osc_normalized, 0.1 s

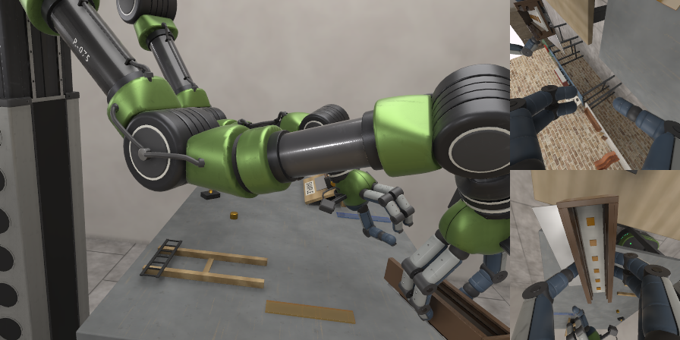R 690 -399 158, -11 22 -97, -94 -35 3, 38, tips 0 -26 145, 12 29 146, -12 28 146. L 698 -195 145, 64 -59 -49, -1 63 -78, 46, tips 0 32 130, 12 -31 130, -12 -31 130. Base. Camera 490 -808 408, -8 96 -27, 99 10 7

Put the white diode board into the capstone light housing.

[-0.006, -0.003, 0.001, 0.000, 0.000, 0.000, 0.64, 0.000, 0.000, 0.000, 0.000, 0.000, 0.000, 0.000, 0.000, 0.000, -0.012, -0.010, 0.016, -0.165, 0.054, 0.171, 0.28, 0.000, 0.000, 0.000, 0.000, 0.000, 0.000, 0.000, 0.000, 0.000, 0.000, 0.000, 0.000]
